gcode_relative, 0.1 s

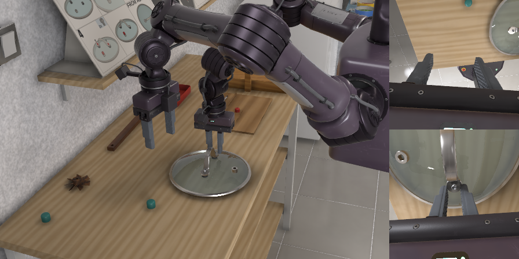R 492 -11 59, 0 0 -100, 98 19 0, 20. L 470 299 273, 0 0 -100, -9 -100 0, 66. Base. Camera -89 1085 830, 44 -75 -49, -87 -49 -4

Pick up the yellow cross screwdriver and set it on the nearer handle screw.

T1 G91 G1 X2.0 Y-4.5 Z11.3 A0.0 B0.0 C0.0 S47.9
